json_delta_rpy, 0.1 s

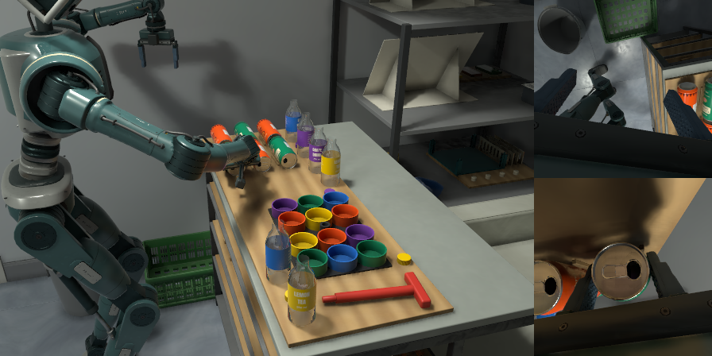R 495 -17 38, 4 79 -61, -100 6 1, 58. L 359 429 260, -1 0 -100, 87 -50 -1, 110. Base. Camera 106 -1447 763, 29 84 -46, 94 -33 -2

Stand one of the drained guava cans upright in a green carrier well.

{"right": {"grip": 0.50}}
